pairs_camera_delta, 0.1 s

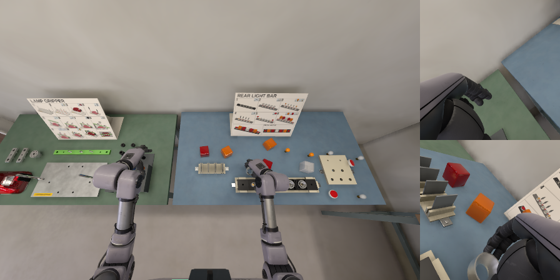R 233 177 813, 1 40 92, -41 -83 37, 39, tips 15 19 124, 23 73 125, 5 73 125, -12 42 56, -28 39 51. L -309 105 677, 0 41 91, 0 91 -41, 96, tips 15 12 123, 26 -105 124, 5 -106 125, -16 -106 122, -40 -102 103. Base. Head 0 66. Camera 892, 0 -41 -91

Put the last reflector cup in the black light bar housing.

R: position x=+15 y=+43 z=-17 rotation rx=-0.5 ry=+1.0 rz=+2.3 grip=-15 thumb thumb_x=+1 thumb_y=+12 thumb_z=-2 index index_x=+0 index_y=-4 index_z=+0 middle middle_x=+0 middle_y=-7 middle_z=-2 ring ring_x=+0 ring_y=+0 ring_z=+0 little little_x=+0 little_y=+0 little_z=+0 | L: position x=+0 y=+0 z=+0 rotation rx=+0.0 ry=-0.1 rz=+0.0 thumb thumb_x=+0 thumb_y=+0 thumb_z=+0 index index_x=+0 index_y=+0 index_z=+0 middle middle_x=+0 middle_y=+0 middle_z=+0 | base forward=+0 left=+0 turn_left=+0.0
